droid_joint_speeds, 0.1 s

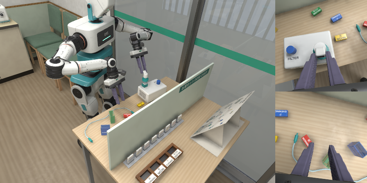R joints 100 67 -108 131 -112 77 82, 416 -282 178, 32 -8 -95, -24 -97 0, 36. L joints 67 36 -70 131 -126 91 58, 426 59 216, 44 -23 -87, -48 -88 0, 23. Torso joints 389. Base. Camera 867 -1079 972, -31 73 -62, 90 42 5

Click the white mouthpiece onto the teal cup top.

[0.00, 0.00, 0.00, 0.00, 0.00, 0.00, 0.00, 0.72, 0.00, 0.00, 0.00, 0.00, 0.00, 0.00, 0.00, 0.68, 0.000, 0.000, 0.000, 0.00]
